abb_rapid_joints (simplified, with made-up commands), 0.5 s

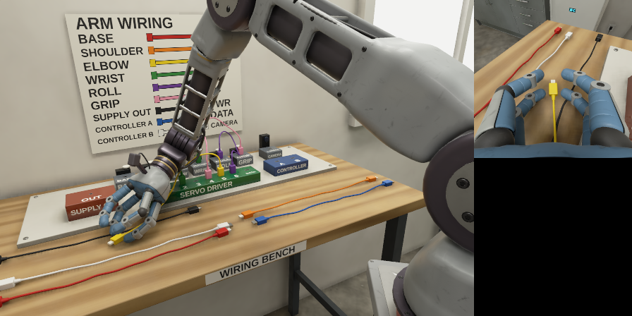R joints 35 55 91 61 72 -57, 870 -144 29, 29 81 -51, 94 -33 1, 26, tips 18 -21 147, 18 21 146, -18 21 146, -18 -21 146. Torso joints 380. Camera 481 345 376, 24 -91 -34, -97 -24 -4
MoveAbsJ [34.5,55.2,91.5,60.8,72.2,-56.8], v10, fine, tool0;
g_MoveTo 26.2;
Set_thumb [18.4,-21.1,146.9];
Set_index [18.4,21.0,146.5];
Set_middle [-18.4,20.8,146.3];
Set_ring [-18.4,-21.1,146.5];
Set_torso [380.0];

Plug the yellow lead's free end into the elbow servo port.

MoveAbsJ [34.5,55.1,91.5,60.8,72.1,-56.7], v10, fine, tool0;
g_MoveTo 9.3;
Set_thumb [18.4,-10.4,146.9];
Set_index [18.4,12.8,146.5];
Set_middle [-18.4,14.2,146.3];
Set_ring [-18.4,-12.9,146.6];
